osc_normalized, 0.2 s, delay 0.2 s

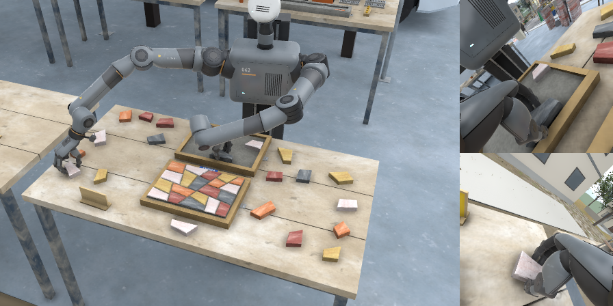R 498 -743 -5, 1 0 -100, 67 -74 1, 42, tips 17 16 124, 26 75 125, 6 73 125, -13 40 66. L 339 -136 18, 0 2 -100, 86 -50 -1, 36, tips 17 -18 124, 26 -70 124, 6 -70 125, -14 -43 56. Base. Camera 1768 129 1190, -77 -12 -63, -16 99 0

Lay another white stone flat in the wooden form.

[0.000, 0.000, 0.000, 0.000, 0.000, 0.000, 0.48, 0.000, 0.033, 0.000, 0.004, 0.010, 0.001, 0.000, 0.008, -0.005, 0.000, 0.000, 0.000, 0.008, 0.003, -0.006, 0.000, 0.000, 0.000, 0.57, 0.000, 0.000, 0.000, 0.000, 0.000, 0.000, 0.000, 0.000, 0.000, 0.000, 0.000, 0.000, 0.000, 0.000, 0.000]
